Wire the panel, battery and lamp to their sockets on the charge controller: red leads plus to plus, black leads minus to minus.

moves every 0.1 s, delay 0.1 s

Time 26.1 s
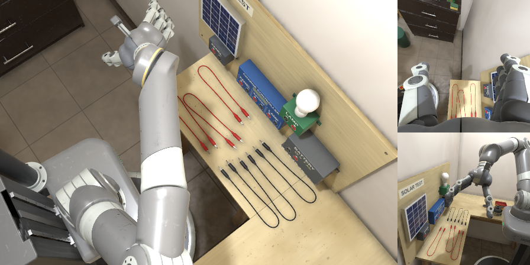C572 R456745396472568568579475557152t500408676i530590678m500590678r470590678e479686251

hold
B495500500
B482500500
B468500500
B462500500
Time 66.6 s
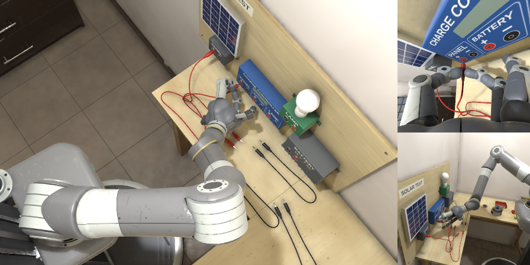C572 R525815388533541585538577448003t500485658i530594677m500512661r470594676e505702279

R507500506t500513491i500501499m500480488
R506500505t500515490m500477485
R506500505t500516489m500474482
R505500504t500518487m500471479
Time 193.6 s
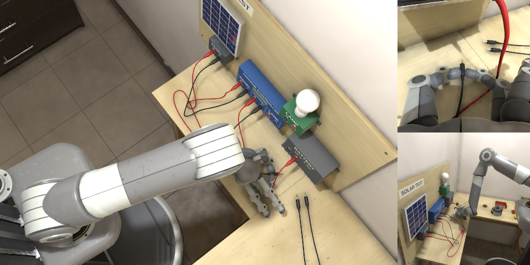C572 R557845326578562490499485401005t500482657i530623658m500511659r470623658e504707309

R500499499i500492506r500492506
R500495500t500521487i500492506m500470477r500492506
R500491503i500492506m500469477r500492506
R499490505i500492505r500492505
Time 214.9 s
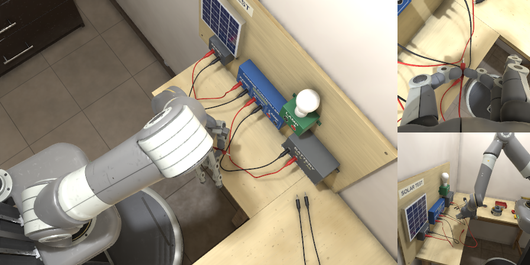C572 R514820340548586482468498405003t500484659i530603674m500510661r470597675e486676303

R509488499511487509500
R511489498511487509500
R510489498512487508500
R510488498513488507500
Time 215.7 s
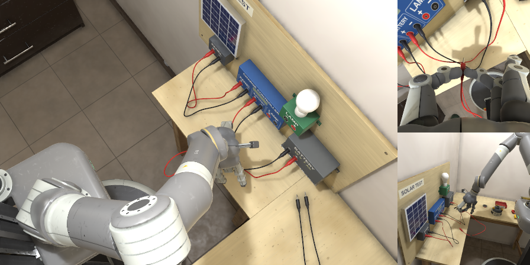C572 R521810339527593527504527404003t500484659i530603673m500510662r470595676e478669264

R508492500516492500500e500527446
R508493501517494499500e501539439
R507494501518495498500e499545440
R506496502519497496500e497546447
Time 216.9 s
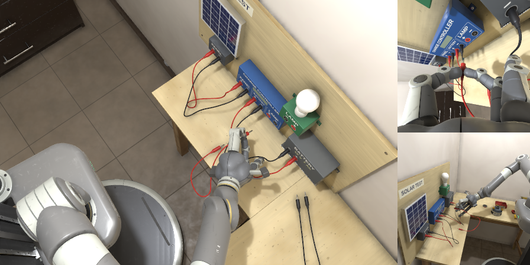C572 R531807347530540587528583452003t500484659i530603673m500510662r470595676e481715218

R524520523508497498500t500523483m500465472
R519513517505498500500
R512506511t500522484m500467473
R505502505t500520486i500504497m500469477r500499501
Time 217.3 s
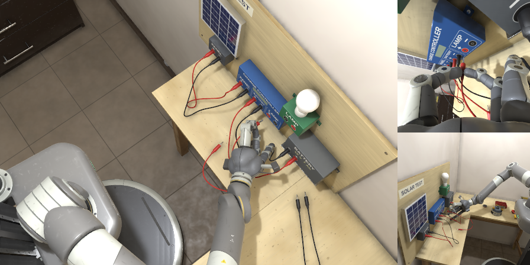C572 R540815357528526592532588465002t500484660i530603673m500510662r470595676e492730226

R502500501500500500500t500517489i500502499m500474482r500495502
Rt500514491i500502499m500478486r500494502
Rt500513492i500504498m500480487r500498501
Ri500503498r500502499
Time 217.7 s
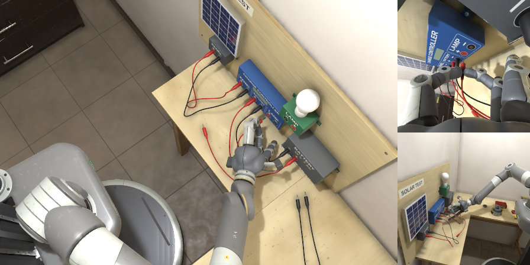C572 R542815358528526593531589466002t500484660i530603673m500510662r470591678e493731227

hold
R501500500499500500500i500503498r500503499
R502499502498500501500
R503499503
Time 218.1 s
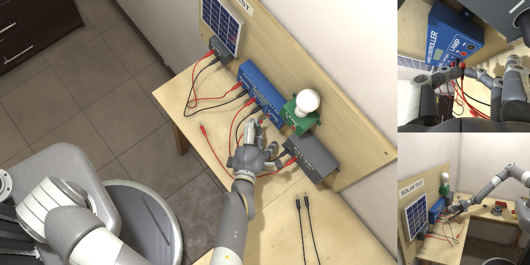C572 R542815358528526592531588465002t500484660i530604673m500510662r470593677e493730227

R504499504
R505500503
R504500503
R503500503
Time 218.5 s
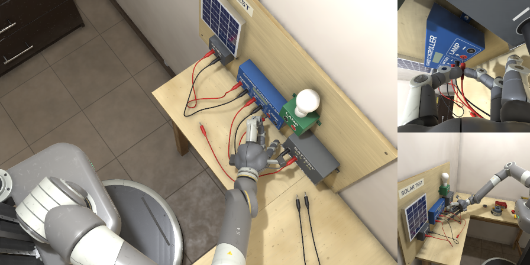C572 R544815359528528592531588464002t500484660i530604673m500510662r470594677e494729229

R502500502
R501500501
hold
hold
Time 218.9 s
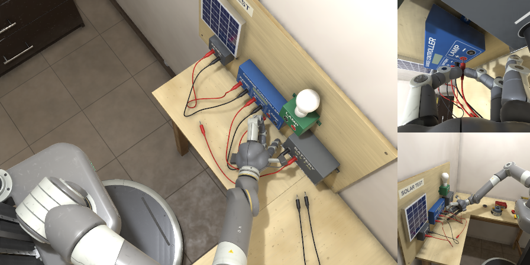C572 R545815360527528592531588464002t500484660i530604673m500510662r470594677e495729230

hold
hold
R503500502
R505500504
R506500505t500514491i500504497m500479486
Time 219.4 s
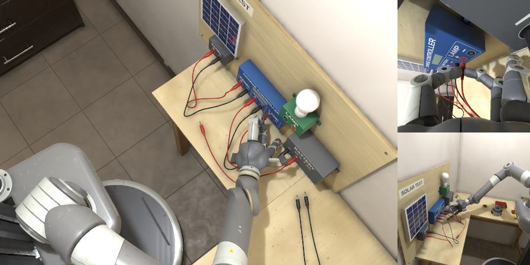C572 R545815361527528592531588464003t500484660i530604673m500510662r470594677e495729231

R507499505t500516490m500476483r500501500
R506499504t500518488m500473480
R505500504t500520487m500470478
R505500504t500521485m500468475
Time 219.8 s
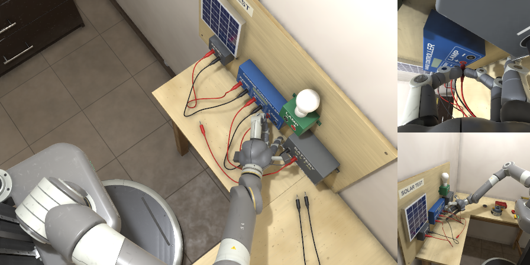C572 R547815362527528592531588464002t500485660i530603674m500510662r470595677e496729233

R505500505t500523483m500465472
hold
hold
R501500501t500518488i500504497m500472481
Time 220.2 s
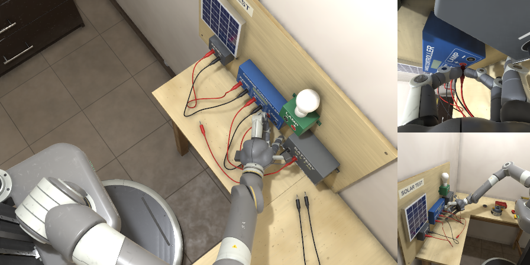C572 R548815362527528592531588464002t500484660i530602674m500510662r470595677e497729233

R500500499t500507496i500502499m500489494
R498500498498500499500t500499500i500501500m500501500
R496500498495501497500t500498500m500502500
R493500496492501496500t500496500m500504500
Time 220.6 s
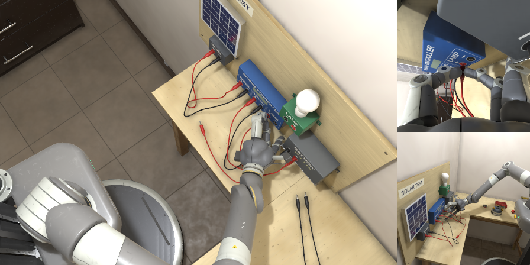C572 R548815362528529591532587462003t500484660i530602674m500510662r470595677e497729233

R491500496491501495500t500495500i500499500m500505500
R492501498493501496500t500494498i500511493m500507499r500514492e494498491
R493502501495501498500t500498498i500514491r500521487e498498498
R496503502t500500499i500513491m500503499r500520487e501497502
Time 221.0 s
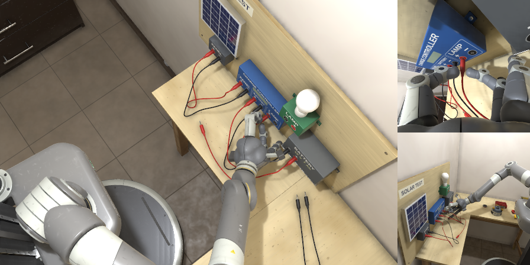C572 R544816361532538587536580452014t500478659i530608670m500516661r470602673e494728229

R498502503t500502499i500508494r500515489e502499503
Rr500510492
R499501500i500505496r500507495
Ri500505495r500504497
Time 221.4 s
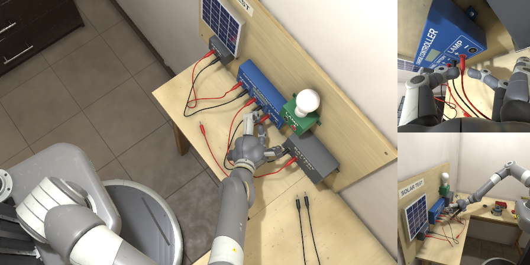C572 R543817361532539586536579451015t500480658i530618663m500518661r470621659e494727230

Ri500505495
Rt500504500i500505495m500495499
Rt500505500
Rm500495500
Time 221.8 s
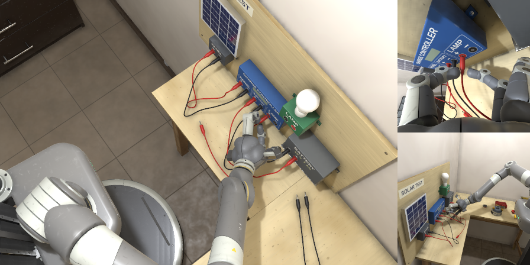C572 R543817361532539586536579451011t500482658i530619662m500516660r470624657e494727230

Rt500499500m500495500
Rm500495500
Rm500495500
Rt500503499i500505495m500497498
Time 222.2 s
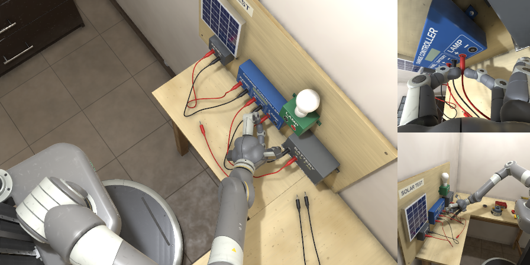C572 R543817361532539586536579451004t500482658i530619662m500510660r470624657e494727230

Rt500510495i500503498m500487492r500497502
Rt500518490i500499500m500477483r500494505
Rt500522486i500495503m500469475r500493506
Rt500522486i500492506r500492506
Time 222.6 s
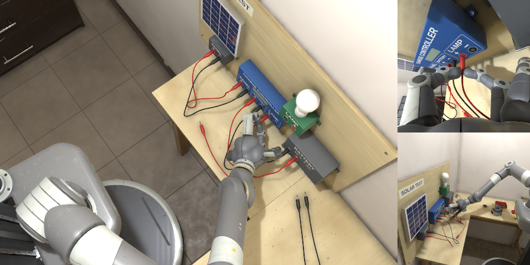C572 R543817361532539586536579451003t500483658i530618662m500510660r470620661e494727230

Rt500523485i500492505r500492506
Ri500492505m500468474r500492506
Ri500492505m500467474r500492505
R501501501i500492505r500492505
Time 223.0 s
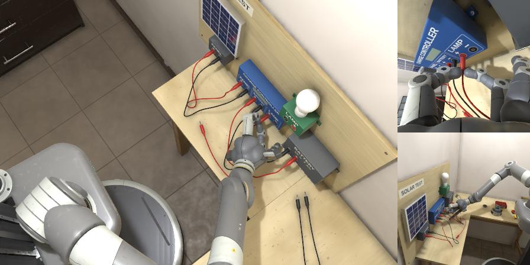C572 R543816361532539586536579451003t500484659i530608669m500510661r470611668e494727230

R503501502i500492505r500493504
R504500503i500492504r500492504
R506500504
R508500506i500496502r500495503
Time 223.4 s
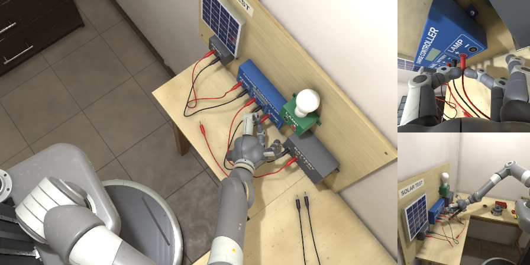C572 R543816361532539586536579451003t500484659i530598675m500510661r470601674e494727230

R507501506i500497501r500495502
R508500505
R507500505
R506500504
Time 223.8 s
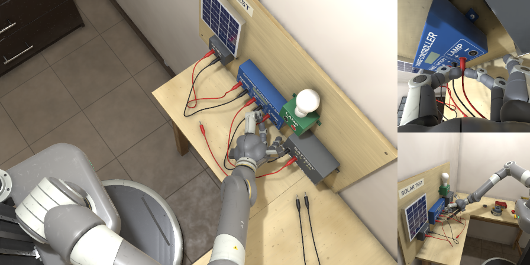C572 R545817363532539586536579451003t500484659i530595676m500510661r470595676e495728231

R506500504
hold
hold
R503500501t500512493m500481488
R500500499t500501500m500499500
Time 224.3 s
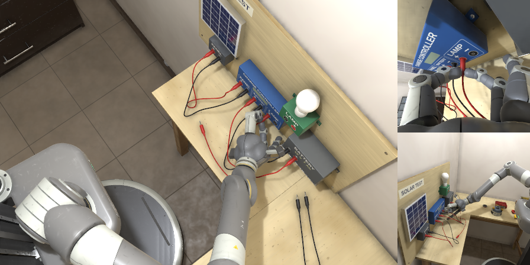C572 R545817363532539586536579451003t500484659i530595676m500510661r470595676e495727232

R499500499t500498500m500501500
Rt500497500m500503500
Rt500496500m500504500
R499499499t500492500i500509496m500510500r500509496
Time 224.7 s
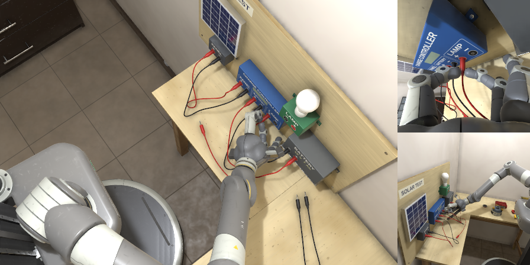C572 R545817362532539586536579451007t500482659i530595676m500512661r470595676e495727231

R495493492t500492499i500519490m500509499r500517491
R489485484t500497499i500520488r500517490e485489481
R483475479i500516489r500516489
R479467479i500512491r500514490
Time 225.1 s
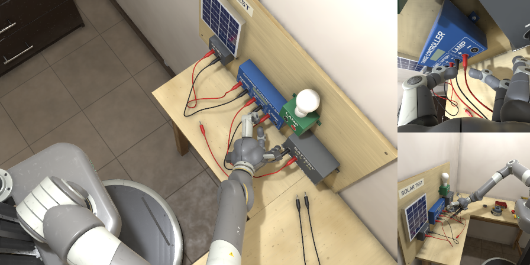C572 R541812357532539586536579451022t500475658i530613666m500521660r470611667e492724228

R477464480t500501500i500509493r500510492e471468479
R477463481i500506494r500506495e467471477
R477462480i500504496e463472477
R476462480r500505496
